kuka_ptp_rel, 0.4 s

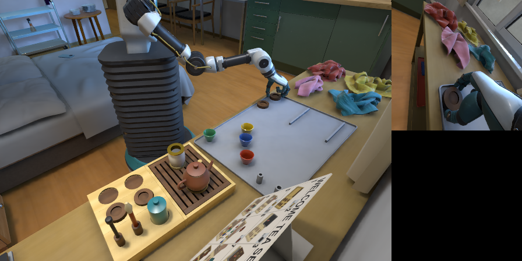R joints 44 2 62 2 -63 0, 674 -246 26, 0 1 -100, 100 -2 0, 58, tips 19 12 125, 24 86 125, 6 85 126, -10 40 66, -21 39 59. Torso joints 261. Base. Camera 222 -1232 631, 2 77 -63, 100 -6 -4

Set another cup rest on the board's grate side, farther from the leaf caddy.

PTP_REL {A1 -0.39, A2 1.14, A3 0.89, A4 4.49, A5 -0.65, A6 -5.83}
GRIP(60.5)
SET_thumb({thumb_x 0.4, thumb_y -1.0, thumb_z -0.8})
